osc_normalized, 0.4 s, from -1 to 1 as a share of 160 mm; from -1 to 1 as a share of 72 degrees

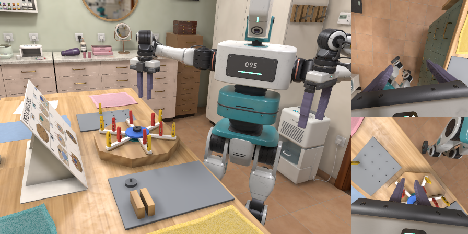R 264 -438 1047, 1 1 -100, 6 100 1, 33. L 364 248 1108, 0 0 -100, 89 -45 0, 115. Base. Camera 1314 147 1442, -86 -35 -38, -39 92 5

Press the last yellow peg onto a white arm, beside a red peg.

[-0.070, -0.618, -0.093, -0.001, 0.005, 0.241, 0.49, 0.000, 0.000, 0.000, 0.000, 0.000, 0.000, -0.80, 0.000, 0.000, 0.000]
